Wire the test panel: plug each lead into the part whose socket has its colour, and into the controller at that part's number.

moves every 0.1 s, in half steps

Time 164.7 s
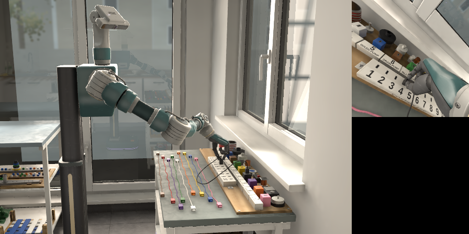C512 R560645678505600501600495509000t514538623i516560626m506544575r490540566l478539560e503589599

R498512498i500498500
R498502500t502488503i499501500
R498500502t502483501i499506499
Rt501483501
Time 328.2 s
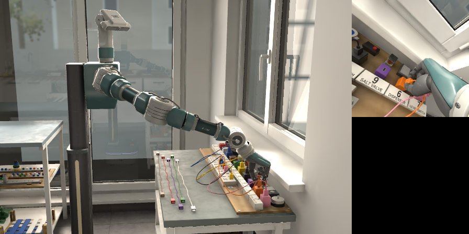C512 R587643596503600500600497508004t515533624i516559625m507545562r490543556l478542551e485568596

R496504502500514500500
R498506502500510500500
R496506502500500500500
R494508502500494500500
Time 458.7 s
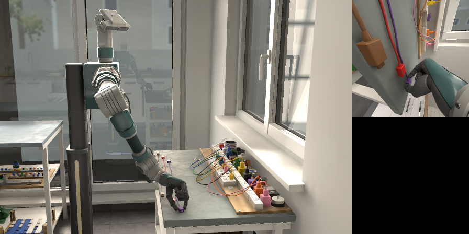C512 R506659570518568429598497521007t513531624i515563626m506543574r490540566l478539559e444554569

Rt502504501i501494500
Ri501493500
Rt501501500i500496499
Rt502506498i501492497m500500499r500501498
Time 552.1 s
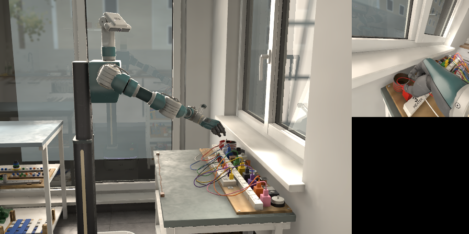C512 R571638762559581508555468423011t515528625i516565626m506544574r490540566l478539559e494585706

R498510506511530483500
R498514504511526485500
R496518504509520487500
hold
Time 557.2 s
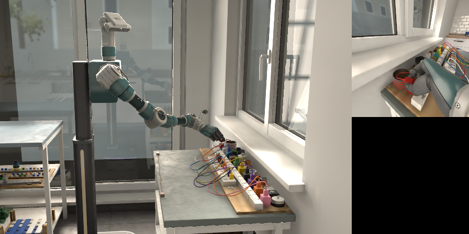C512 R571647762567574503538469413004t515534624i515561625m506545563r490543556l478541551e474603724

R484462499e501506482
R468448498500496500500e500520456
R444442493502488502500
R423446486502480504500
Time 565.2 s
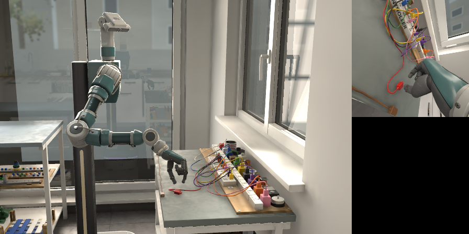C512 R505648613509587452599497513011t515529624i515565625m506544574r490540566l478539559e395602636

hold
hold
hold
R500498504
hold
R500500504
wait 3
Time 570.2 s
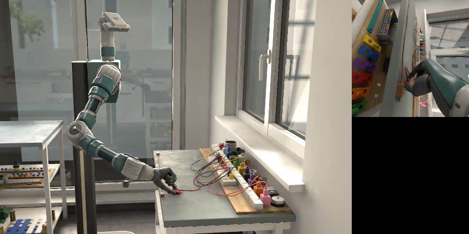C512 R500658609571569485535484592005t514533624i515561625m506544569r490540561l479540555e396603637

Rm500500497
R500496504t501506498i501493498
R500478508t501508497i501491497m500500497r499501498l500501499
R499460512498502500500t501509497l500501498
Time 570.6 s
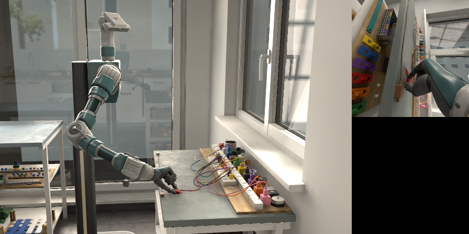C512 R500656609571569485535484592005t515533624i515561625m506544566r490541559l479541553e395603637

R499444526498506506500t501510497i501491497m500501498r500501498
R500440542499512512500m500501498e461464486
R503444552499518518500r500501499e463452478
R501454556499520522500
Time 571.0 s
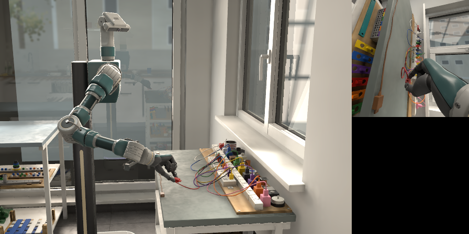C512 R500645616564574478544489589005t514533624i516560625m507545563r490542557l478542551e387595634

R503462558499522522500e486434459
R505466562499522522500e498458472
R506468566499520520500e506494494
R505472560499518518500e512514503
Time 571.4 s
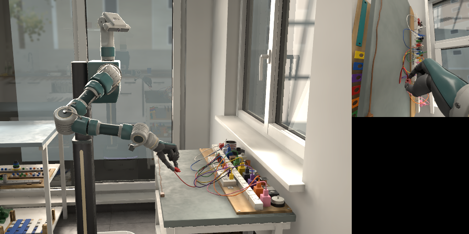C512 R500638629547582468558498581005t514533624i516560625m507545563r490543557l478542551e385586628

R502484536501514512500
hold
hold
hold
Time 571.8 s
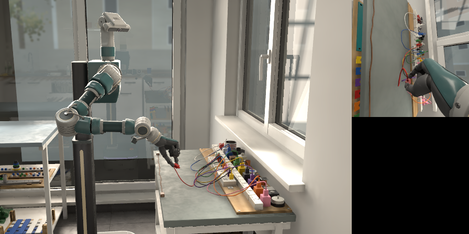C512 R500636633540585466563501578005t514533624i516560625m507545563r490543557l478542551e387587628

R500498502
hold
Re501486490
R498500500e505462476
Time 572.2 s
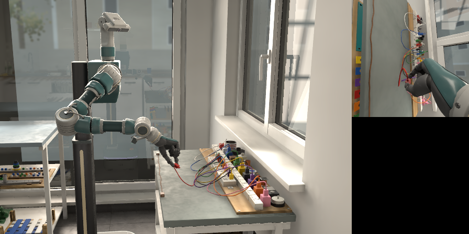C512 R501636633541585466563501578005t514533624i516560625m507545563r490543557l478542551e387586628

Re508448467
Re510444467
Re514444469
R505500512502500500500
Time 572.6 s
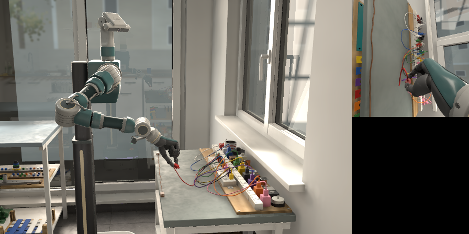C512 R501636633541585466563501578005t514533624i516560625m507545563r490543557l478542551e389575621

R513502525508500498500
R525502545518500493500
R535502560525500489500
R540498568531500486500
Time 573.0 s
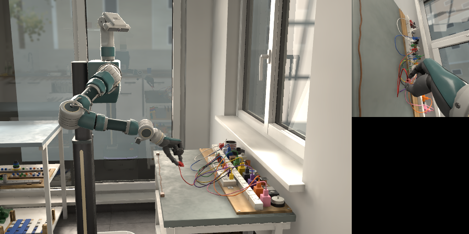C512 R507637643546586478563486577005t514533624i516560625m507545563r490543557l478542551e392578621

R542494568533500486500e532522500
R542492568535500486500t502511497i502490497r500501499
R544490570533500486500t502510498i502491498
R544486570533500486500t502512497i502489497
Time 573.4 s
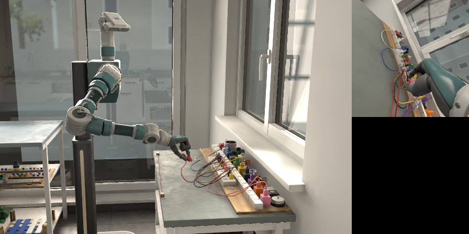C512 R516635658554584500560462570005t515533624i516561626m507545563r490543556l478542551e399584622

R544482568535502488500t501509498i501490497
R544478568535502488500
R544476568536502490500
R546476566536502490500
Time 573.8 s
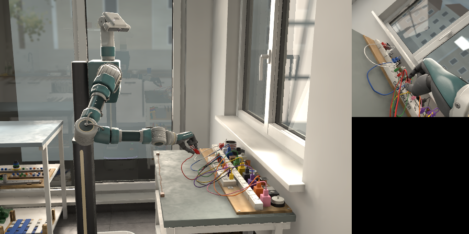C512 R526631673560577520558441556005t515533624i516560626m507545563r490543556l478542551e405598630

R546474566534502492500
R546472566534504494500
R546470564536504494500
R548470563536504496500
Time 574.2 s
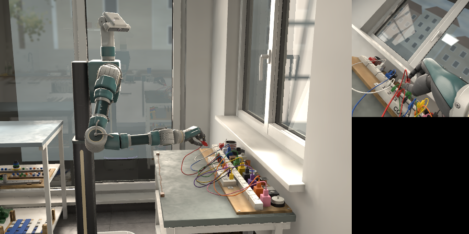C512 R536626687564567537557426536005t515533624i516560626m507545563r490543556l478542551e413609640

R548470567536504500500
R548470569536504502500
R548472571536504504500e554528541
R548474575535504508500e563512525
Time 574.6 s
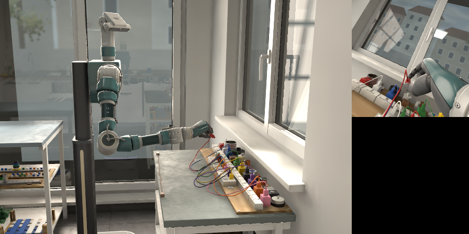C512 R546621700564558550559421516005t515533624i516560626m507545563r490543556l478542551e425616648

R549474581533502510500e578488498
R547476584531500514500t502512496i502489496
R543484582527500519500t502514495i502487495
R539490582521500521500t502517494i502484494
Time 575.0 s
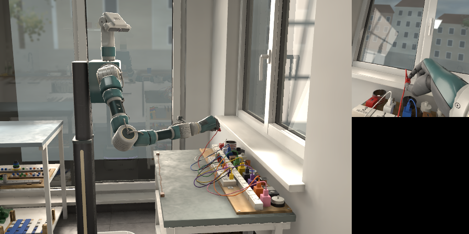C512 R558616720559551563568427496004t515534624i516560625m507545563r490543556l478542551e445609645

R533496590517498525500t502519494i503481493
R529502599514496529500t503520493i504480492
R524508601508496534500
R518512599502494534500
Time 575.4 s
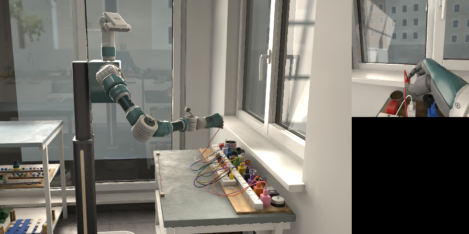C512 R565617741546556569583444490003t515534624i518560625m507545563r490543556l478542551e466599648

R511518592496492534500e594432537
R505522582490492535500e588424537
R500522566484494535500e578422538
R493524552480496533500
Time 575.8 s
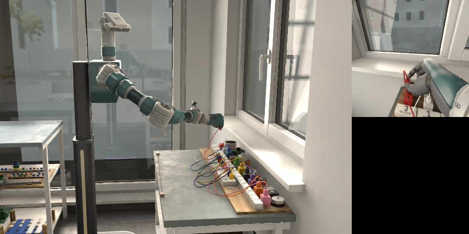C512 R566622757527570566594466497003t514534624i518560625m507545563r490543556l478542551e484584657

R492524538476496529500
R491522525473496528500
R491520511473498526500
R492520500471500526500t505520493i501480492
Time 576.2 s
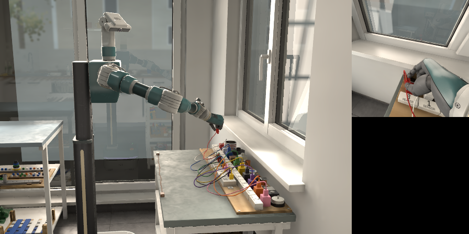C512 R564628760511585552599486503003t514534624i518560625m507545563r490543556l478542551e495570664

R492518492471500524500e530434532
R502516494475500519500e524454537
R522522503e516486541
R533534512t504518494i501482493e510512543
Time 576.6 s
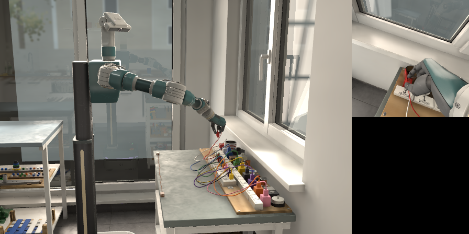C512 R566632760501592540600497504003t515534624i518560625m507545563r490543556l478542551e499561672

R529544512t504511497i500488496l500500499e504526538
R517546509t503510497i499490496e502528532
R506538506t503509497i500491497
R500526504t501509497
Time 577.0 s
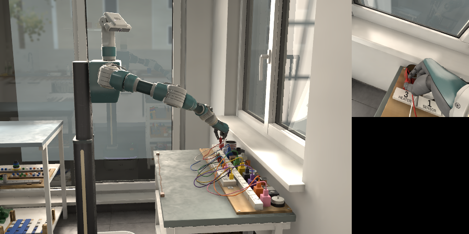C512 R570641761501592540600497505005t517533624i516560625m507545563r490543556l478542550e500566678

hold
Rt499510497i501490497
Rt499512496i502488496l500500501
Rt499515495i502486495
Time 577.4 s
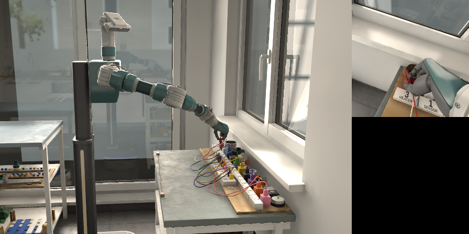C512 R570642761501591541600497505004t518534624i516560625m507545563r490543556l478542551e500567679

R498500498502500500500t499517494i503484494
R502494496512498501500t499517494i503482494
R506490494518496503500t499518494
R510492493522494503500t499515496i502485495
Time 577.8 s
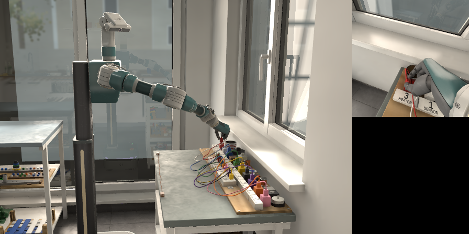C512 R571641761499587549600498506004t516534624i515560625m507545563r490543556l478542551e499568677

R508494496520494501500t500509498i502490497
Rt500508498i502491497
hold
hold
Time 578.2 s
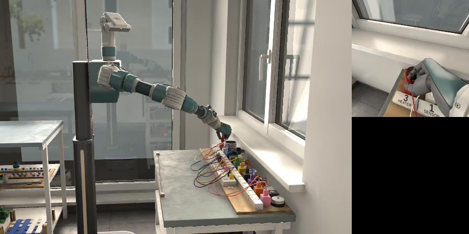C512 R572640760498584555600497508005t516533624i516561625m507545563r490543556l478542551e499568675

hold
hold
R494500502
hold
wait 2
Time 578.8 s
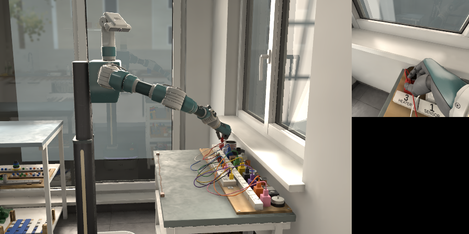C512 R572640760498584555600497508005t516533624i516561625m507545563r490543556l478542551e499568675

R496506500500502498500t500510497i501490497r500499501
R496510500t500511497i501489497
R494510502
R496506502t501512496i502487496r500501499
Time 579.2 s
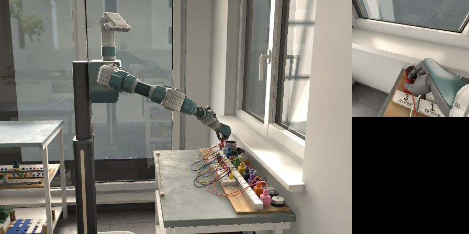C512 R572641760499584555600497507004t515534624i516561626m507545563r490543557l478542551e498570675

Rt501514496i502485495
Rt501516495i503482494
Rt501518494i503480493
Rt501520492i503478491
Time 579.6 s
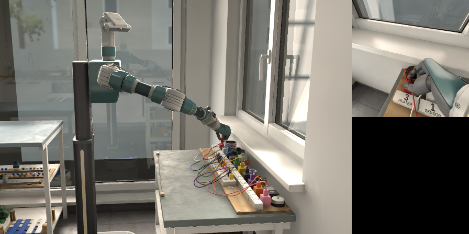C512 R572642760499584555600496507004t516534624i516561626m507545563r490544556l478542551e498570675

R496504500498500500500t502523491i504476490
R496504498486500499500
R496504498472500498500e511478521
R496506498466500498500
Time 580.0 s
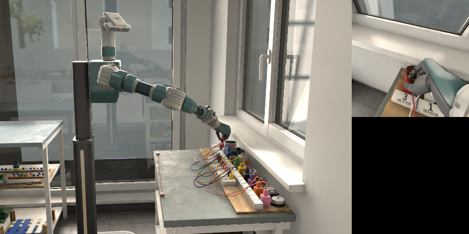C512 R572641760500588547600496508003t516535624i515560626m507545563r490544556l478542551e499568677

R496508496464502498500
R496508494464502498500
R498504498464500496500
R498504500464500496500
